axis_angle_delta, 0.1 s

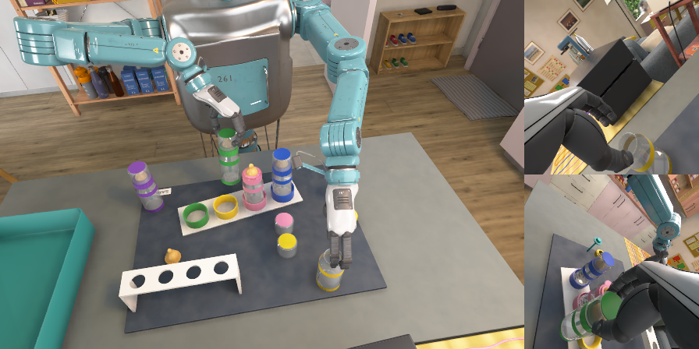R 407 -85 209, 8 -7 -99, 71 70 0, 42, tips 16 18 124, 22 75 126, 4 76 125. L 762 64 155, 17 -4 -99, -95 25 -17, 54, tips 15 -12 124, 21 -81 126, 4 -81 125. Base. Camera 1061 -136 734, -68 14 -72, 25 97 -5

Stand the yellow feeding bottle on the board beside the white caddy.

right position: 1.4 -2.1 0.3; rotation: -0.03 -0.10 -1.00 10.0; gripper: 2.8; thumb: 0.4 3.9 -1.4; index: -0.1 -2.6 -0.7; middle: 0.1 -1.5 -0.5
left position: 0.0 0.0 0.0; gripper: 5.4; thumb: 0.0 0.0 0.0; index: 0.0 -0.1 0.0; middle: 0.0 -0.1 0.0
